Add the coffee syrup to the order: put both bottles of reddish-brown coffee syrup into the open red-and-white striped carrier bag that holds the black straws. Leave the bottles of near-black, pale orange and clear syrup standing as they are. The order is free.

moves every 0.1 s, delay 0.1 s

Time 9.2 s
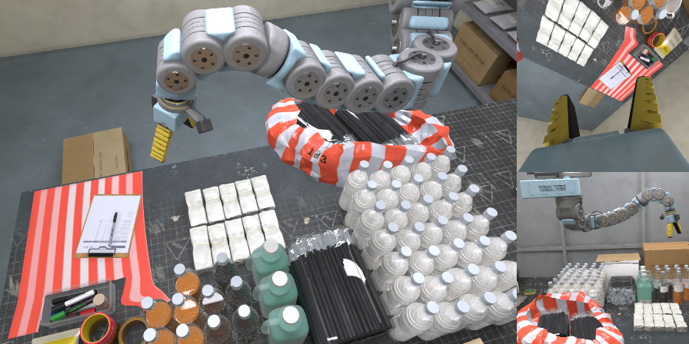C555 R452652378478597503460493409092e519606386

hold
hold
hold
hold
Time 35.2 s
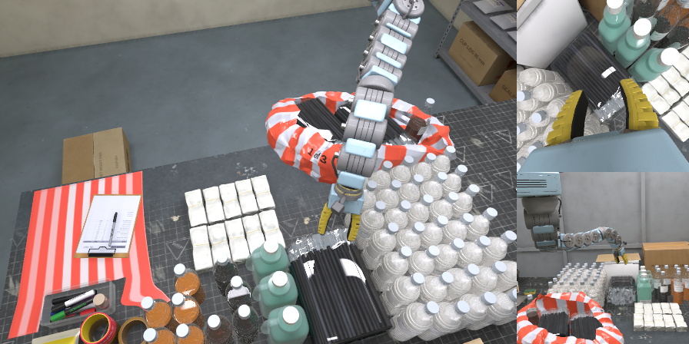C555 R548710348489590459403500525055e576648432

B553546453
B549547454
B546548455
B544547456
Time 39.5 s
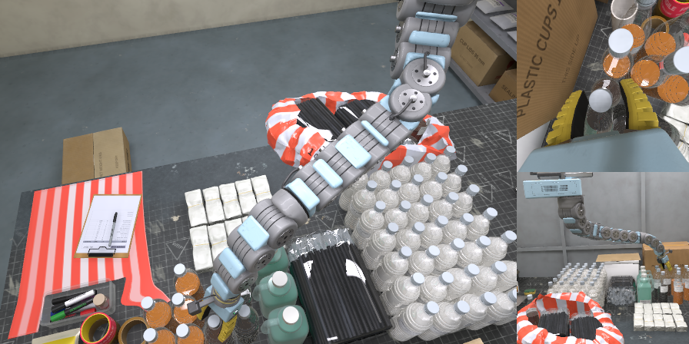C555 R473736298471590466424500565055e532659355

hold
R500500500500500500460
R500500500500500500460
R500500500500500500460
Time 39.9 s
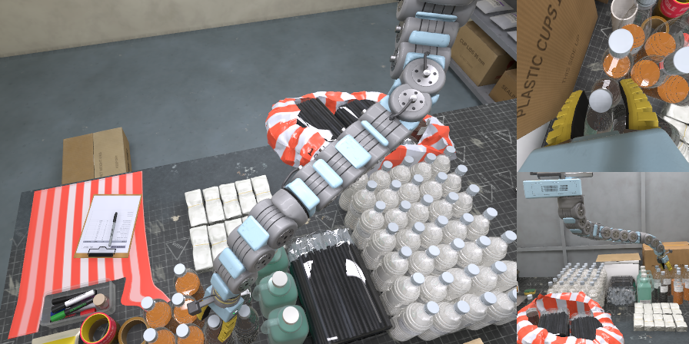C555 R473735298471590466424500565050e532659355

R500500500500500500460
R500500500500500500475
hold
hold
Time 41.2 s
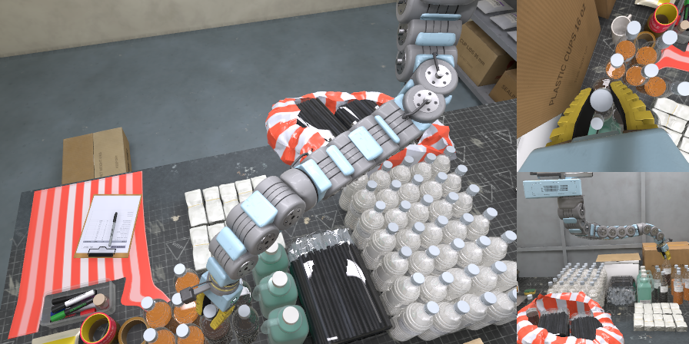C555 R473710298471590467424500565023e535648356

R499449499
R499448498
R500448500e500469497
R501447501
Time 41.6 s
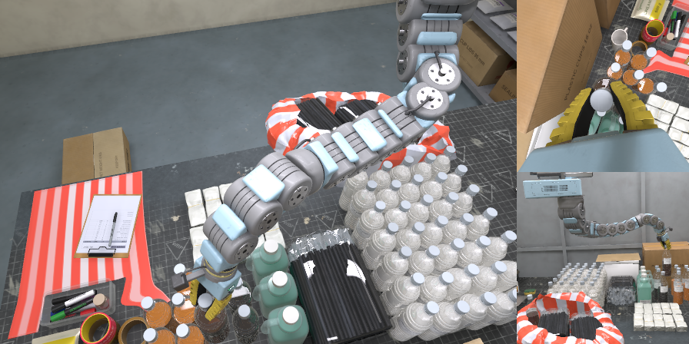C555 R473689298471590467424500565023e535637356

R503449503
R504450505
R502454503
R501461501
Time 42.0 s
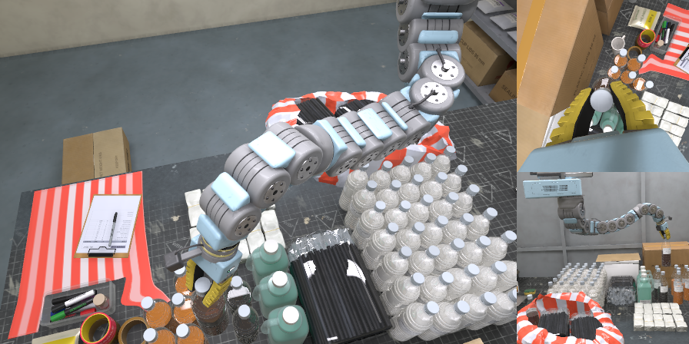C555 R475668300471590467424500565022e535626356

R500477501
R500492500
hold
hold
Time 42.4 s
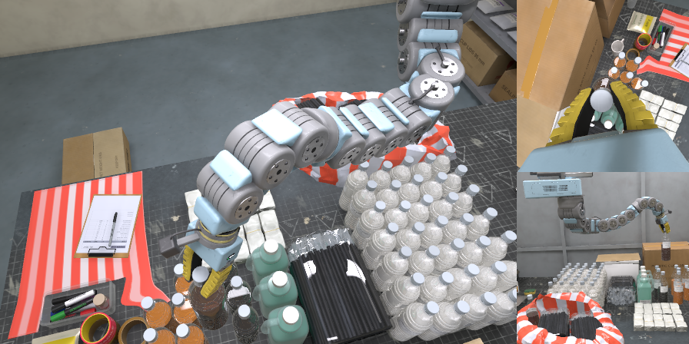C555 R475658300471590467424500565022e535620356

hold
hold
R500496499
hold
hold
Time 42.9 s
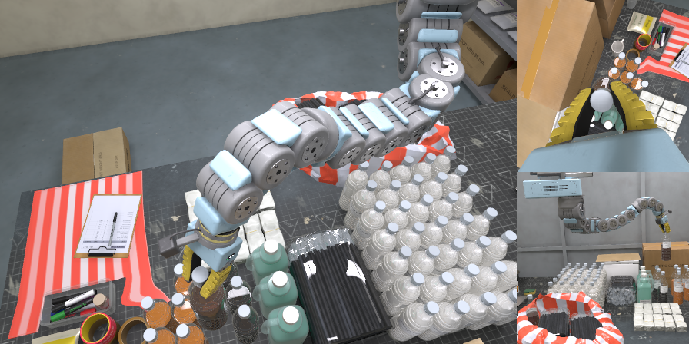C555 R475658300471590466424500565022e535620355

R499497500
hold
hold
B500499501
B499496503
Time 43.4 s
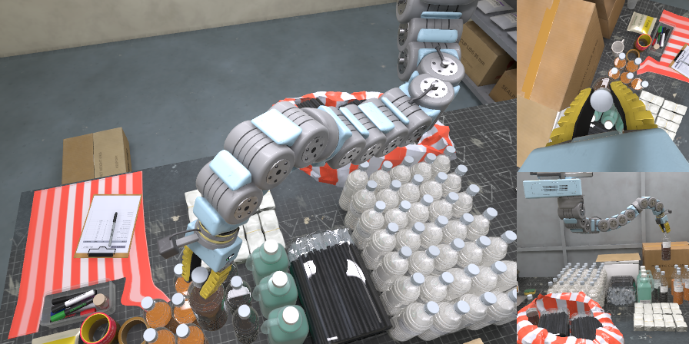C555 R475657300471590466424500565022e535619355

B497492507
B495488511
B494485515
B493481518
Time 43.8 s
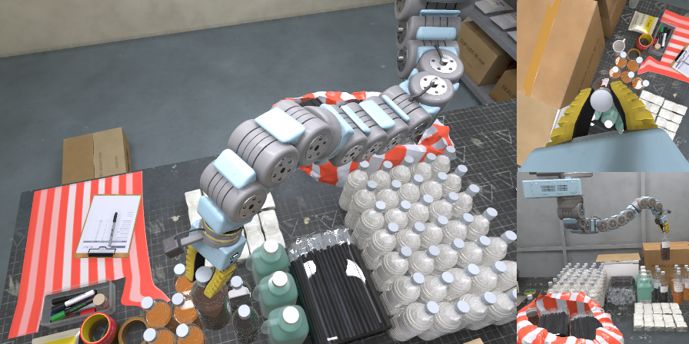C555 R476657300472590466423500564022e536619357

B491476521
B488472525
B486469528
B484466531
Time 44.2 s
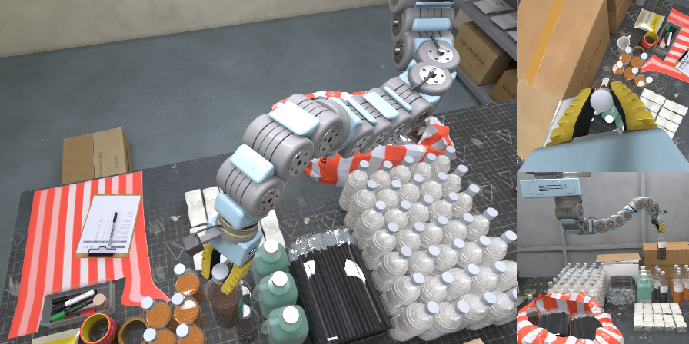C555 R484657302474590464419500559022e540619362

B481463534
B478459537
R500498500 B476456539
B473454541
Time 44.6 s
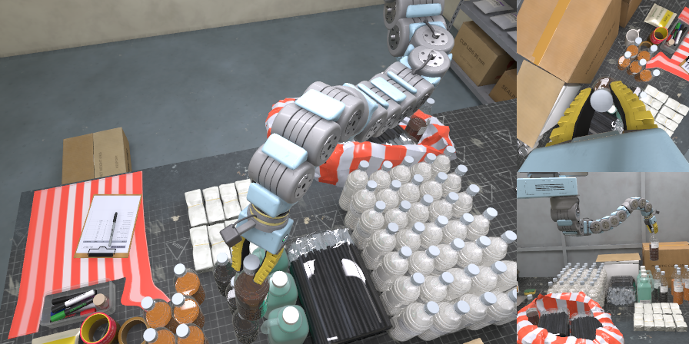C555 R500657307478590462413500549022e548619373

B469453544
B465451546
B462449548
B459449549
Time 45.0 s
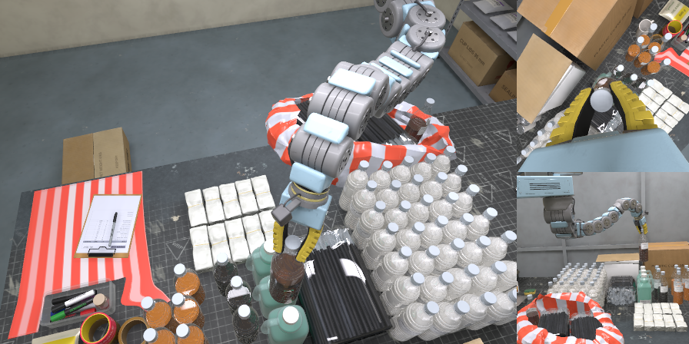C555 R520657318484590459407500537022e559619389

B455449550
B452449551
B449451552
B446452553
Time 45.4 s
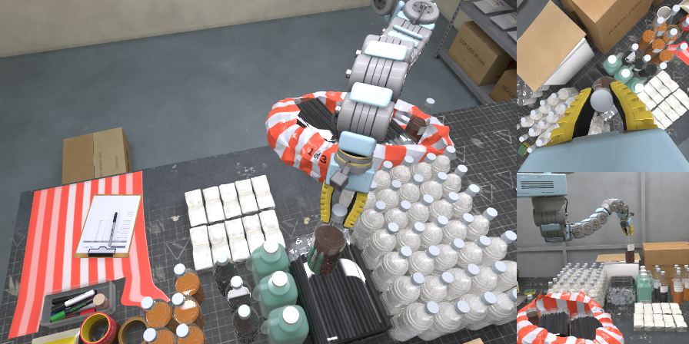C555 R541657333489590457403500524022e571619413

B445453552
B443456552
B441460552
B440462552
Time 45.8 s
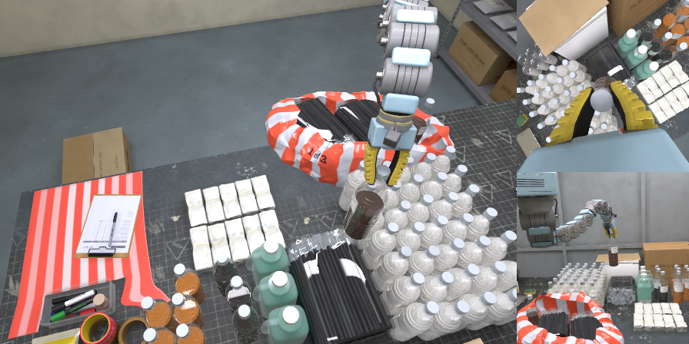C555 R570657361497590456400500506022e585619442

B440465551
B440468550
B441472548
B443476546
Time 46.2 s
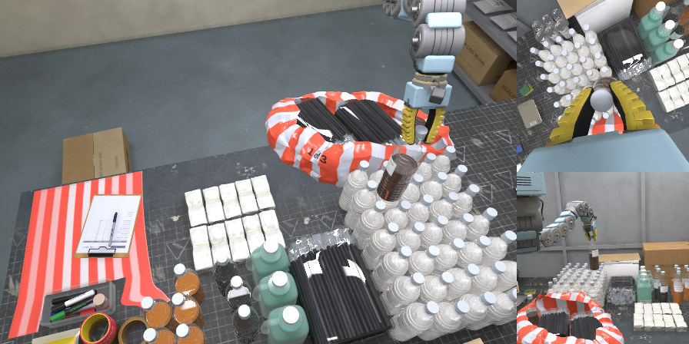C555 R598657391504590456401500490022e599619473

B445478545
B447481543
B450485541
B453487538
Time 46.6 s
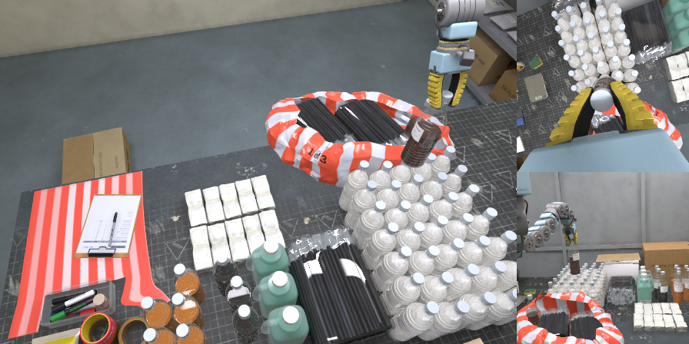C555 R618657418510590457402500478022e611619503

B456489535
B460492532
B464494530
B468495527
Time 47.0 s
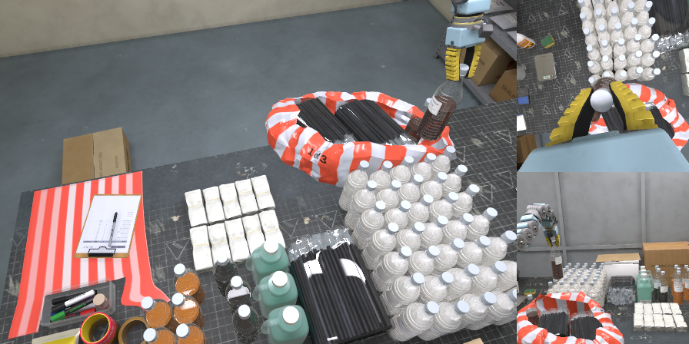C555 R639658448515590459406500465022e621619527

B472496523
B477497520
B481498516
B485499513
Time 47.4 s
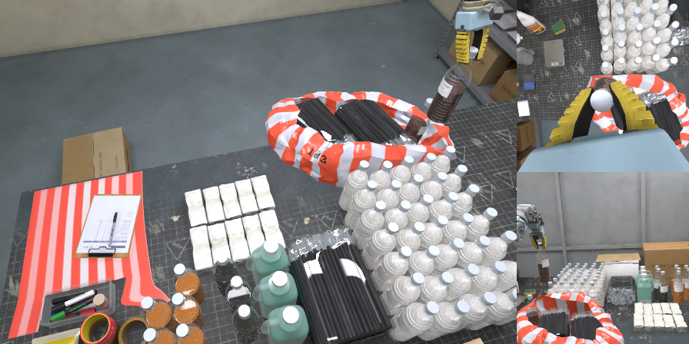C555 R650658465518590460409500459022e627619544

B489499509
B494500505
hold
hold
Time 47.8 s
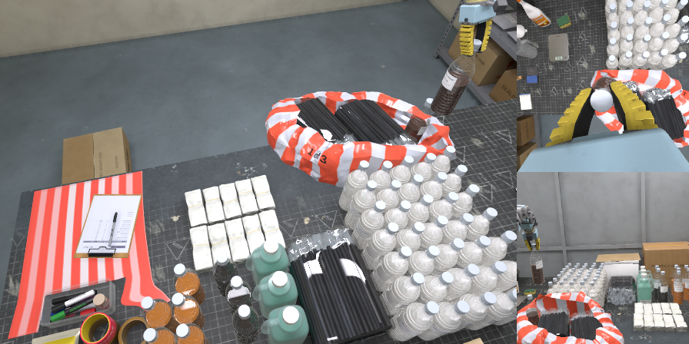C555 R656658474520590460410500456022e629619551

hold
hold
hold
R501500500
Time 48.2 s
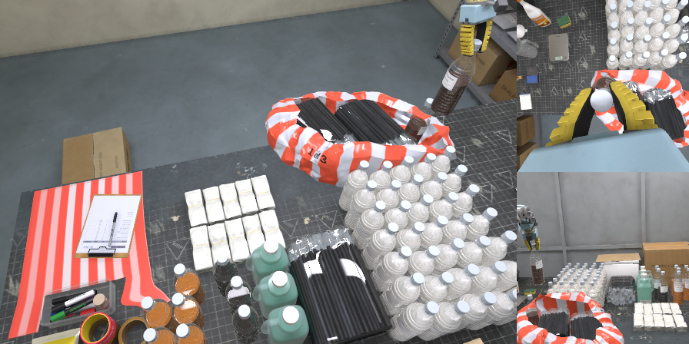C555 R656657474520590460410500456022e629619551

R503514500
R506530500501500500500
R511540501501500501500
R515544500
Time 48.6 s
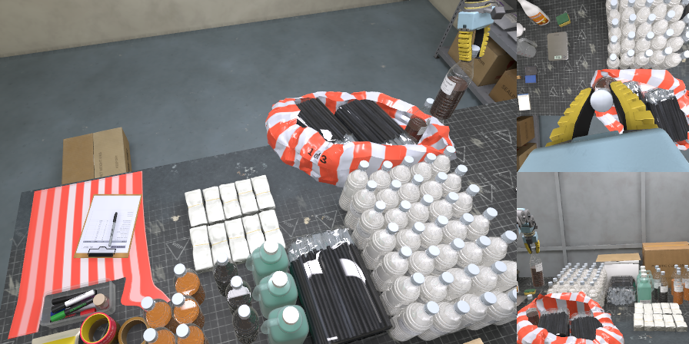C555 R657665474520590461410500456022e629624551

R512546501500500500500
R506546500501500500500
R502547500501500501500e503523501
R501547500e502524503
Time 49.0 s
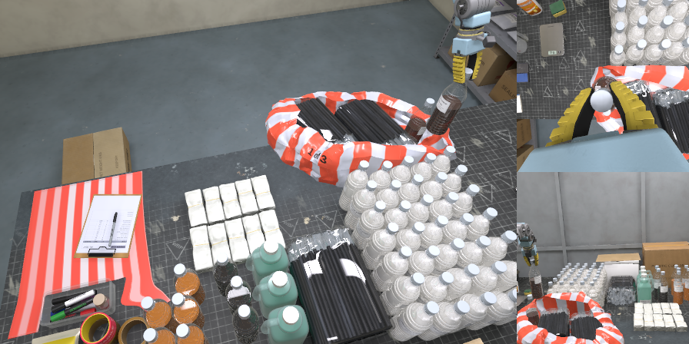C555 R662686474519591463410500456022e632636552

R505541503e504522504
R509536505
R514532507
R513531506
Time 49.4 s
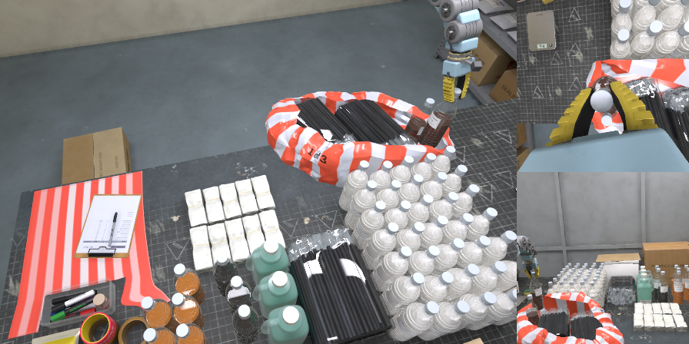C555 R664706475518591463410500456022e633645553

R508534504
R502536501
R499533500
R500528499
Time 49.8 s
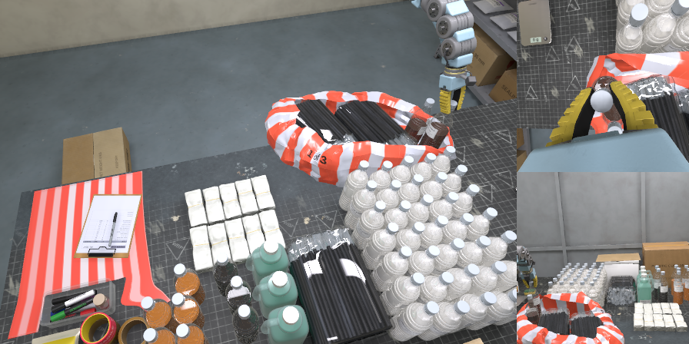C555 R668720477518591463410500456022e636653554

R500523500
R499516499
R500509499
R500504500
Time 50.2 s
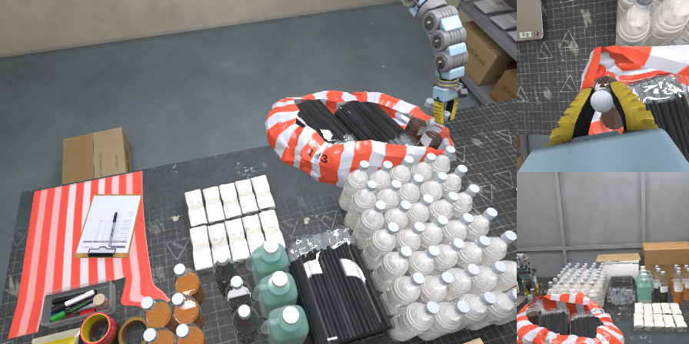C555 R668734477518591462410500456022e636658552

R500501500
hold
hold
hold
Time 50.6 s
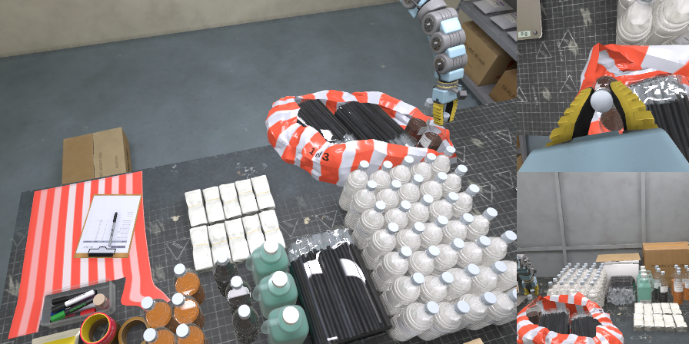C555 R668735477518591462410500456022e636658552

R500503500500500500539
hold
hold
hold
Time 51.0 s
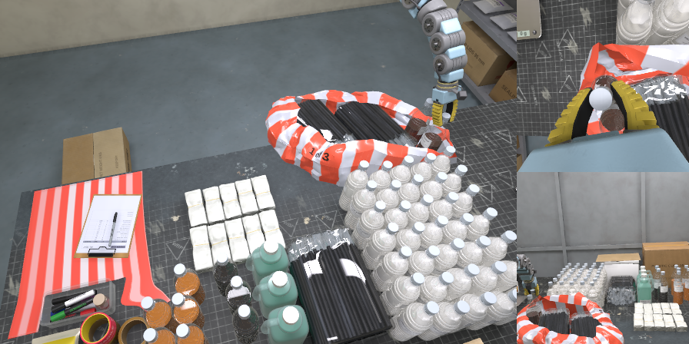C555 R668735477518591462410500456036e636658552

hold
hold
R500498500
R499492501
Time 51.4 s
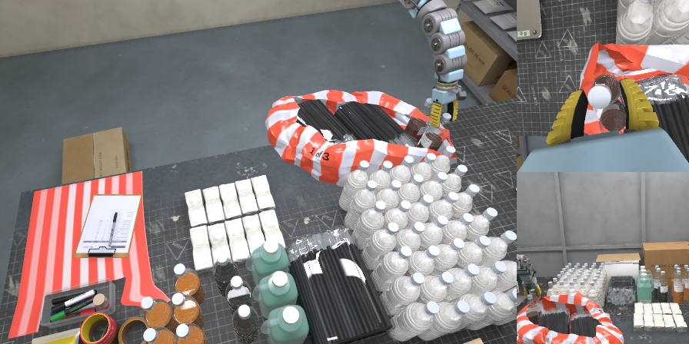C555 R668736477518591462410500456056e636658552

R499485502
R498473503e501488508
R498462505e501483510
R499457505e498483510
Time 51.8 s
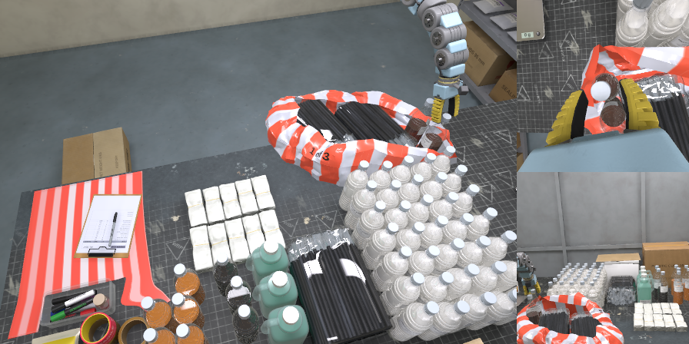C555 R667728478518591462410500456056e636656554

R497459506
R498457505
R498460505
R498470504
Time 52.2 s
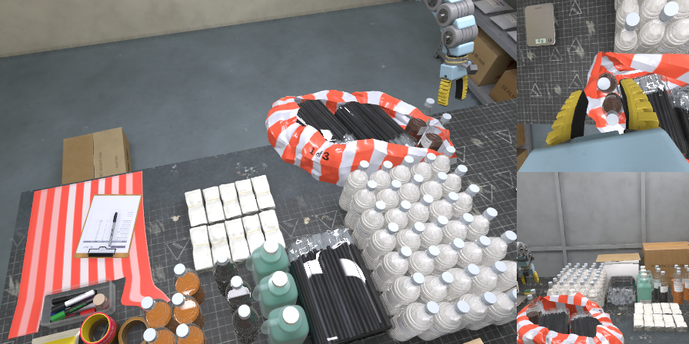C555 R666710481518591462410500456056e634649559

R499482502e497495498
R499493501e497500497
hold
hold
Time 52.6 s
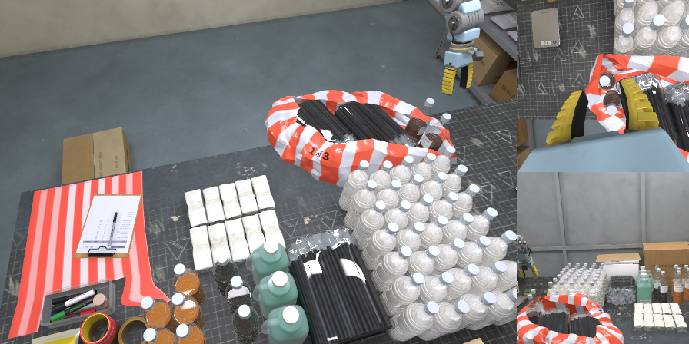C555 R666701482518591462410500456056e632646559

hold
R500499500
hold
hold
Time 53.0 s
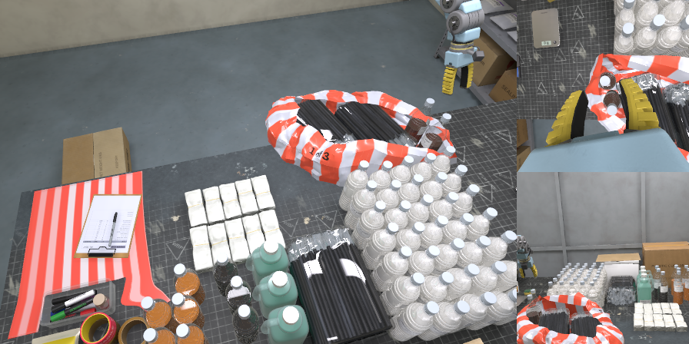C555 R666700482518591462410500456056e632646559

hold
hold
hold
hold
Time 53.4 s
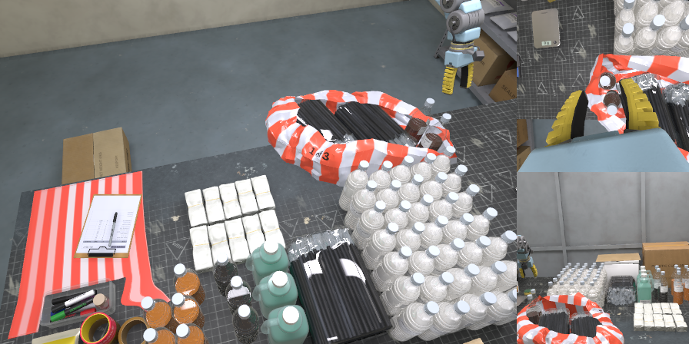C555 R666700482518591462410500456056e632646559

hold
hold
hold
hold
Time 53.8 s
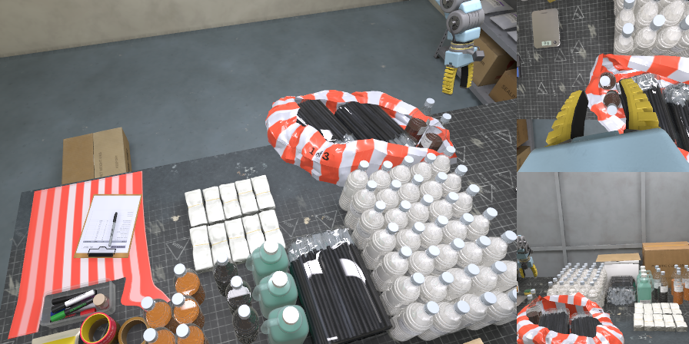C555 R666700482518591462410500456056e632646559

done
